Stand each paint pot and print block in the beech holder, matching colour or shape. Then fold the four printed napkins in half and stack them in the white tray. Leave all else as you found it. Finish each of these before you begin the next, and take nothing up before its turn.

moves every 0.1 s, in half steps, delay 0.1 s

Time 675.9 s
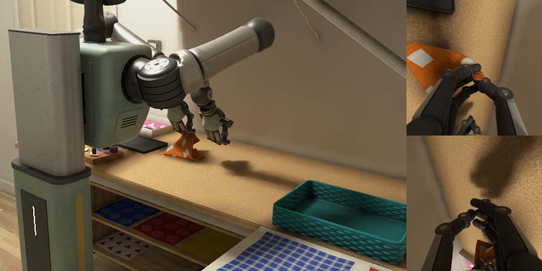C516 R523625666536581545446558439000t500494644i523502646m500509647r477502646e541524592 L489624694539581545552441561000t500506644i523503644m500488647r477504644e409524693

R521488475504498514500e537500436 L499454482502500500500
R521490475504500516500 L499454482
R519490475504500514500 L499456482502500498500
R519490475504498514500 L498456484
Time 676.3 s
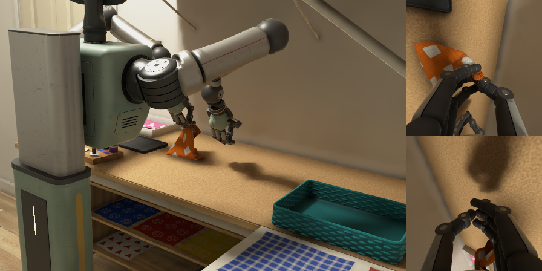C516 R527623661528583548440554441000t500494644i523502646m500509647r477502646e549524579 L490614690539580546552440561000t500506644i523503644m500488647r477504644e409517690

R519490475502498516500 L500456484502500500500
R517490475504500516500 L502456484504500499500
R513492476504498516500 L505456481504500497500
R511494478504498516500 L505456481
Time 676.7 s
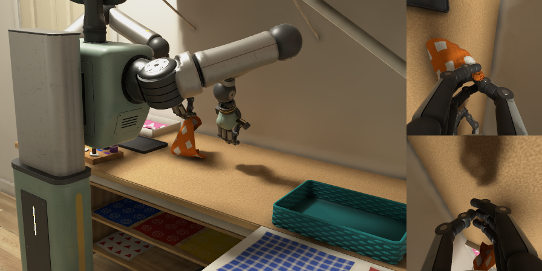C516 R531621656518585550435549441000t500494644i523502646m500509647r477502646e555526564 L490605687540579547551438559000t500506644i523503644m500488647r477504644e408512687

R511494480506498515500 L508456483502500498500e503472481
R509492480507496517500 L508458483
R509494478507496517500 L509458480502500498500
R509494480506498515500 L507458481502500498500
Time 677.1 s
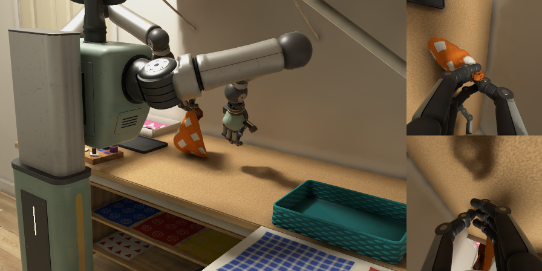C516 R533619651506584554431543442000t500494644i523502646m500509647r477502646e559531549 L492596683541577548550437559000t500506644i523503644m500488647r477504644e409506683

R509494478504498516500 L508458483504500497500e502464471
R507492481507498517500 L506456483e502454461
R509494478507496517500 L505456481e501462465
R509494478506496515500 L507458481502500498500
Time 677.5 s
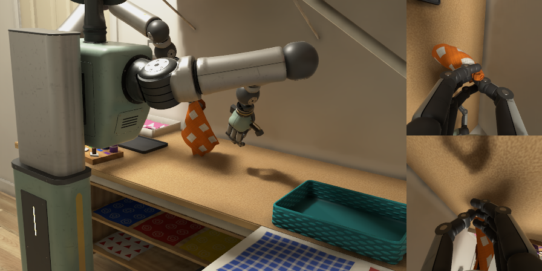C516 R535618647495581558427536442000t500494644i523502646m500509647r477502646e560536537 L494586679542576550550435557000t500506644i523503644m500488647r477504644e409498677

R508494483506498513500 L508462485
R506494485504498514500e498528470 L504466487502500498500
R503496490503498510500 L503472492
R501498492503500506500 L501482492
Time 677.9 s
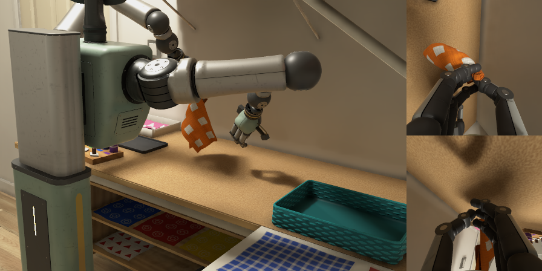C516 R538617643484578561424530442000t500494644i523502646m500509647r477502646e559541527 L497578675543575550549434557000t500506644i523503644m500488647r477504644e409493673

R499496496501500504500 L499490496
hold
R498498500
hold
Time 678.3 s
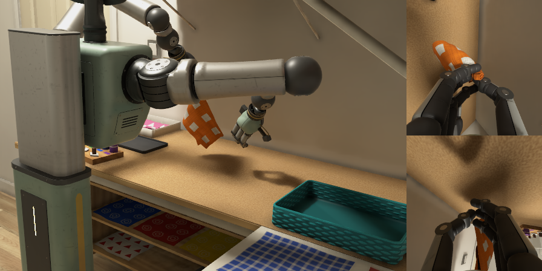C516 R538617642481577561424528442000t500494644i523502646m500509647r477502646e559542525 L497576674543575551549433556000t500506644i523503644m500488647r477504644e409492672

hold
hold
hold
hold
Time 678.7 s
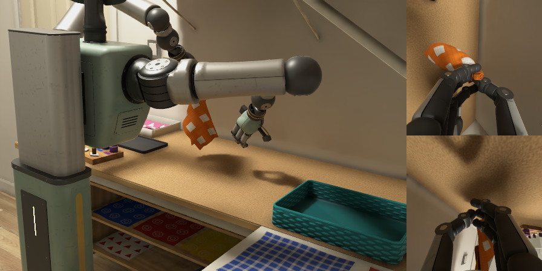C516 R538617642481577561424528442000t500494644i523502646m500509647r477502646e559542525 L497576674543575551549433556000t500506644i523503644m500488647r477504644e409492672

hold
R496498503 L494498501
hold
R496498501
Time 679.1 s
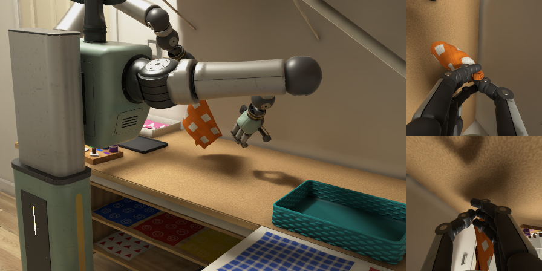C516 R538617642481577561424528442000t500494644i523502646m500509647r477502646e559542525 L497576674543575551549433556000t500506644i523503644m500488647r477504644e409492672

hold
hold
hold
hold
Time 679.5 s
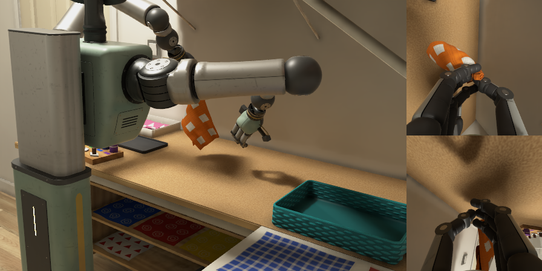C516 R538617643481577561424528442000t500494644i523502646m500509647r477502646e559542525 L497576674543575551549433556000t500506644i523503644m500488647r477504644e408492672

Rt500497500i500504501m500501500r500504501
Rt500482502i500518502m500512501r500518502
Rt500468502i500530502m500527501r500530502
Rt500466500i500532500m500531499r500532500
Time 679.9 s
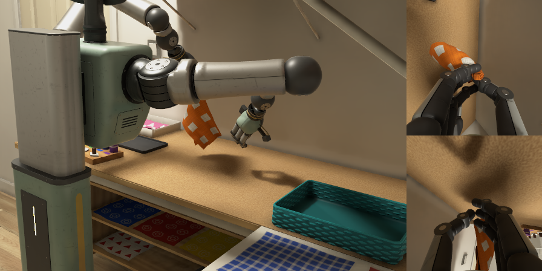C516 R538617643481577561424528442004t500490645i523508647m500512647r477508647e559542525 L497576674543575551549433556000t500506644i523503644m500488647r477504644e408492672

Rt500473499m500523499
Ri500516498m500513498r500516498
Rt500492499i500509499m500506499r500509499
hold
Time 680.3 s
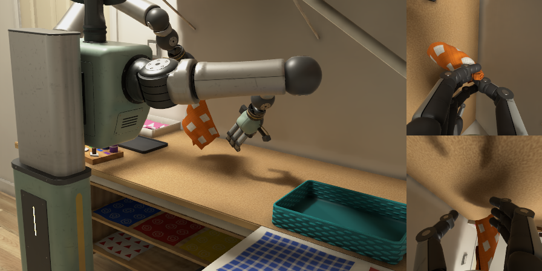C516 R538617643481577561424528442066t500457645i523539647m500542647r477539647e559542525 L497576674543575551549433556000t500506644i523503644m500488647r477504644e408492672

Rm500501500
hold
hold
hold
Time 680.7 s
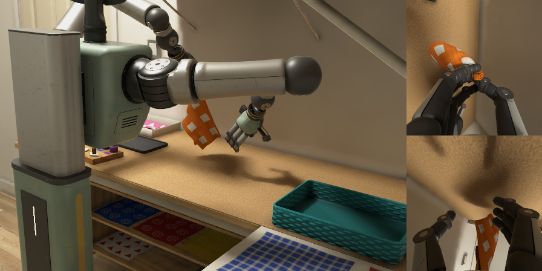C516 R538617643481577561424528442072t500454645i523544646m500544646r477544647e559542525 L497576674543575551549433556000t500506644i523503644m500488647r477504644e408492672

hold
hold
hold
hold
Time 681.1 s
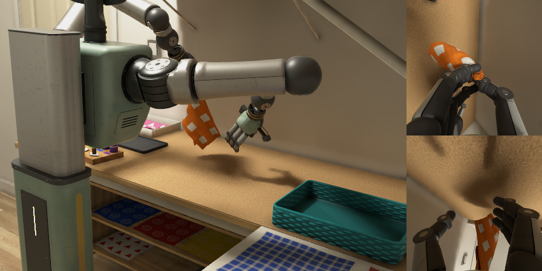C516 R538617643481577561424528442073t500454645i523544646m500544646r477544647e559542525 L497576674543575551549433556000t500506644i523503644m500488647r477504644e408492672

hold
hold
R496496501500498502500 L498500498502504500500
R494494503501496504500 L496500501502510500500
R495492505501496506500 L496498501500516500500
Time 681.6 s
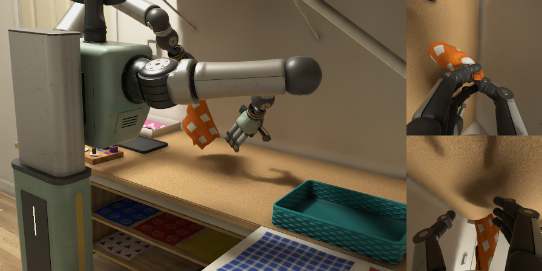C516 R538617643481577561424527441073t500454645i523544646m500544646r477544647e559542525 L497576674544574550549433556000t500506644i523503644m500488647r477504644e408492672

R495492505499496508500 L496498501498518498500
R495492505499496508500 L494498501500520498500
R495492505499494510500 L496498501500522500500
R495492505499494510500 L496498499500520500500
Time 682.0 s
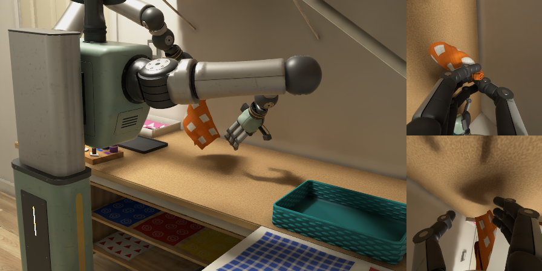C516 R537616644475576560424523439073t500454645i523544646m500544646r477544647e559542526 L497576675551574544556433549000t500506644i523503644m500488647r477504644e402494677

R495492505501496508500 L496500499500520500500
R495492505501496508500 L496498501500522500500
R495490505499494510500 L496498501500522500500e466516519
R493490507499494510500 L496498501500520500500
